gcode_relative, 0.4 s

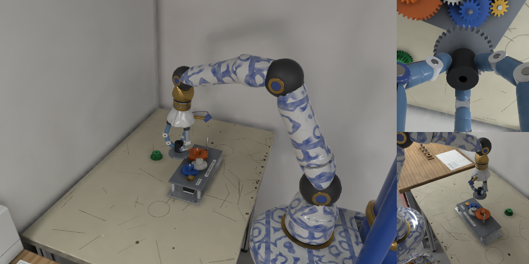R 511 -161 171, 6 1 -100, 29 96 2, 27, tips 0 -22 147, 19 11 146, -18 10 147. Base. Camera 293 730 785, 14 -84 -52, -98 -19 4

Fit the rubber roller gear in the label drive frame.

G91 G1 X-51.7 Y-72.2 Z29.6 A0.0 B0.0 C-1.0 S12.0
